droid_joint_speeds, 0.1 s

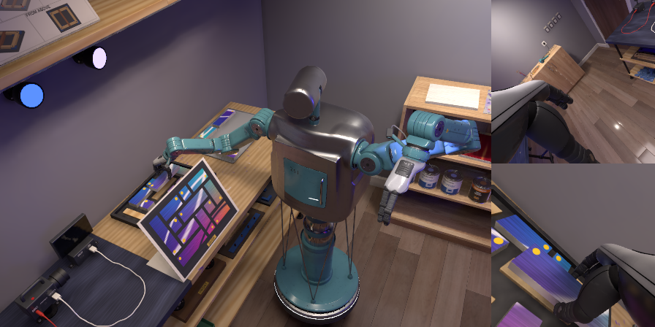R joints 0 45 35 101 13 -97 54, 334 -661 80, -1 0 -100, 16 -99 0, 29, tips 15 16 124, 15 76 125, 6 45 63. L joints 18 123 26 93 119 -85 16, 386 416 510, 0 0 -100, -100 0 0, 96, tips 15 12 123, 21 -106 124, 4 -106 125. Torso joints 313. Base. Camera 1155 610 1271, -58 -52 -63, -61 79 -9

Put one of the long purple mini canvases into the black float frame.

[0.16, -0.05, -0.28, -0.26, -0.09, 0.23, 0.07, 0.86, 0.000, 0.000, 0.000, 0.000, 0.000, 0.000, 0.000, 0.000, 0.000, -0.01, 0.00, 0.00, 0.00, 0.00, 0.00, 0.00, 0.00, 0.000, 0.000, 0.000, 0.000, 0.000, 0.000, 0.000, 0.000, 0.000, 0.000, 0.000, 0.000, 0.00]
